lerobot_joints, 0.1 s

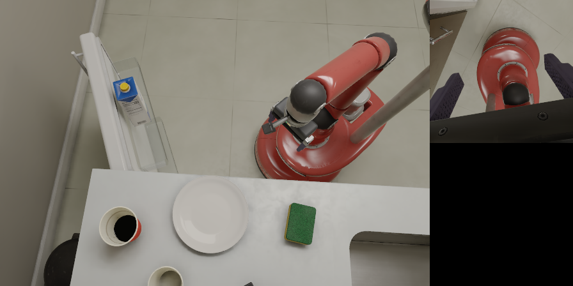R joints 4 -12 3 86 0 106 -1, 341 -2 263, 1 -1 -100, -1 -100 1, 105. Torso joints 191. Camera 704 112 1120, -21 -25 -95, -75 66 -1
{"j1.pos": 4.1, "j2.pos": -12.4, "j3.pos": 2.8, "j4.pos": 86.4, "j5.pos": 0.2, "j6.pos": 105.6, "j7.pos": -0.6, "grip.pos": 95, "t1.pos": 190.8}

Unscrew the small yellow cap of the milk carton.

{"j1.pos": 6.2, "j2.pos": -10.8, "j3.pos": 1.5, "j4.pos": 84.7, "j5.pos": -3.2, "j6.pos": 102.3, "j7.pos": 1.7, "grip.pos": 59, "t1.pos": 190.8}
